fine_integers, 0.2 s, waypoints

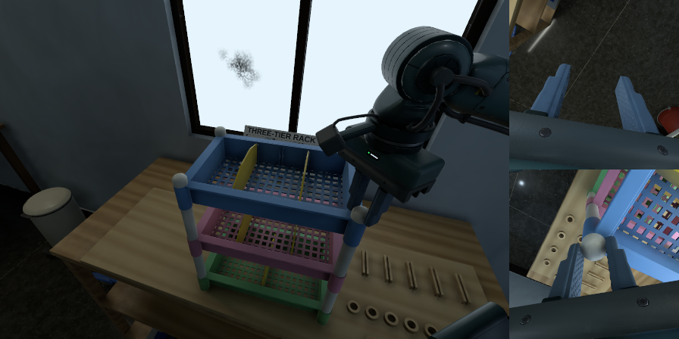R 291 -280 396, 2 0 -100, 100 8 2, 25. L 399 304 392, 1 0 -100, -94 35 -1, 50. Base. Head -22 37. Camera 108 -31 666, 75 -30 -60, -37 -93 0
29091,-27984,39635,21246,22947,253,2518,39930,30377,39213,-17801,25750,-54,5020,0,0,0,-3761,6403

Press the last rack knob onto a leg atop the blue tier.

29070,-27969,38148,21259,23046,145,0,40097,30272,39207,-17808,25758,-22,5021,14,14,2,-3756,6403
